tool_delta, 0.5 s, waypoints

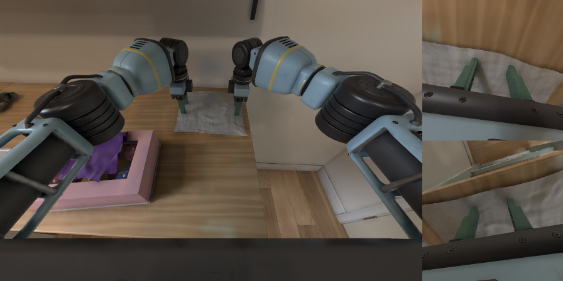R 106 380 469, -1 100 1, -9 1 -100, 50. L -114 384 485, 2 100 -1, 6 1 100, 50. Base. Head 0 52. Camera 402, 0 79 62, 100 0 0

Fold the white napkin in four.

R500500507 L500500508 B500500500 E500500
